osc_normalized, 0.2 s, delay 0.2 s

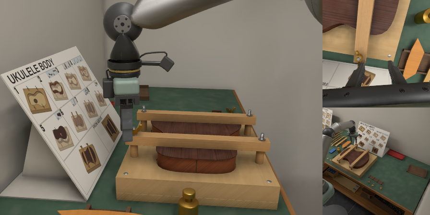R 668 103 135, -1 0 -100, -26 97 0, 51. Base. Camera 543 749 398, 7 -95 -31, -100 -8 1

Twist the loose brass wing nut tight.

[-0.110, -0.044, 0.001, 0.000, 0.000, 0.000, 0.06, 0.000, 0.000, 0.000]
